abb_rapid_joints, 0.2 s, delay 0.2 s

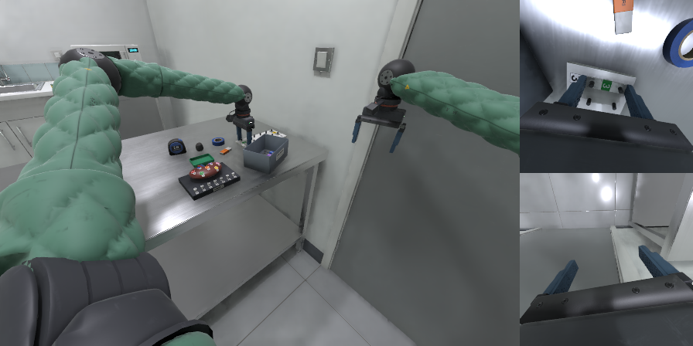R joints 94 8 -79 73 -90 102 -114, 854 157 134, 0 0 -100, 0 100 0, 110. L joints -44 117 29 85 111 -74 -3, 771 684 24, 0 0 -100, 20 98 0, 69. Torso joints 450. Camera 131 63 428, 64 53 -56, 63 -77 0
T_ROB_R: MoveAbsJ [94.2,7.7,-79.1,73.0,-89.7,101.9,-114.2], vmax, fine, tool0;
T_ROB_R: g_MoveTo 110.0;
T_ROB_L: MoveAbsJ [-44.2,116.8,29.3,85.1,110.7,-73.9,-2.9], vmax, fine, tool0;
T_ROB_L: g_MoveTo 69.2;
Set_torso [449.7];

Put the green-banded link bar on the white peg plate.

T_ROB_L: MoveAbsJ [-44.2,116.8,29.3,85.0,110.7,-73.9,-2.9], vmax, fine, tool0;
T_ROB_L: g_MoveTo 84.2;
